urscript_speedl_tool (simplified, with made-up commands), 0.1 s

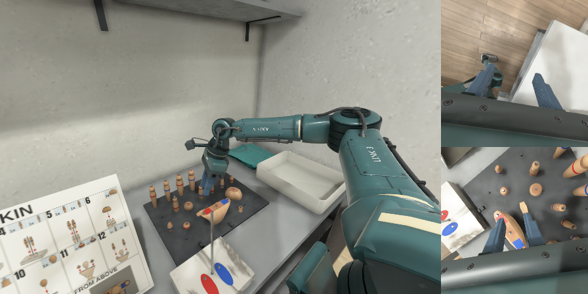R -51 380 473, -31 95 -10, -28 1 96, 32. L -490 353 -304, -1 100 1, -72 -1 69, 66. Base. Head -40 26. Camera 523, 0 44 90, 100 0 0

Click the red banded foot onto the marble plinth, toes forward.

right: speedl(in_tool([-0.019, 0.018, 0.028, -0.19, -0.34, 0.63]), a=5)
right: rq_move(181)
left: speedl(in_tool([0.000, 0.000, 0.000, 0.00, 0.00, 0.00]), a=5)
left: rq_move(103)
set_base([0.000, 0.000, 0.00])
set_head([0.00, 0.00])
